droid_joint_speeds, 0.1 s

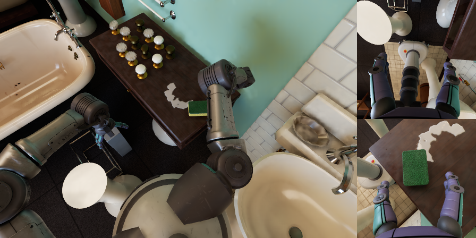R joints 102 34 -51 78 -98 83 112, 268 -429 781, 37 48 -80, 79 -61 0, 83, tips 0 -50 96, 8 49 97, -8 49 97. L joints 116 5 69 86 118 75 -17, 325 -21 912, 0 0 -100, 0 -100 0, 83, tips 0 50 96, 8 -49 97, -8 -49 97. Torso joints 249. Camera 28 -41 1467, 34 -29 -90, -65 -76 0

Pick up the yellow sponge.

[0.00, 0.00, 0.00, 0.00, 0.00, 0.00, 0.00, 0.00, 0.000, 0.000, 0.000, 0.000, 0.000, 0.000, 0.000, 0.000, 0.000, 0.00, 0.00, 0.00, 0.00, 0.00, 0.00, 0.00, 0.00, 0.000, 0.000, 0.000, 0.000, 0.000, 0.000, 0.000, 0.000, 0.000, 0.000]
